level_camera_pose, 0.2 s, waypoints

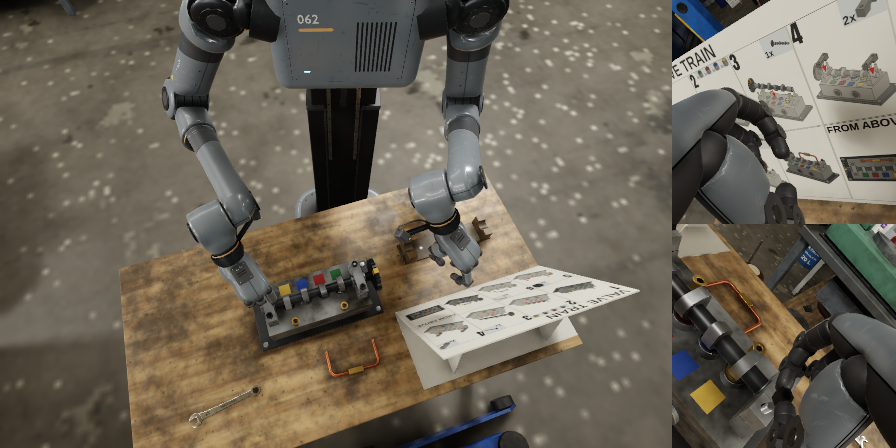R -170 868 242, 1 100 -3, 56 -3 -82, 2, tips 17 32 107, 25 56 109, 6 45 64, -13 42 57. L 243 825 282, 1 100 -3, -76 2 65, 11, tips 17 -27 108, 26 -65 109, 6 -44 75, -13 -40 67. Base. Camera 1819, 0 90 43, 100 0 0
R457717311501600497556497418002t500500500i500500500m500500500r500500500 L561706321501600497424502565011t500500500i500500500m500500500r500500500 B500500500

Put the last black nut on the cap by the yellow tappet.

R457719311501600497556497418000t501506498i500495497m500500501r500499501 Lt500501500m500500499
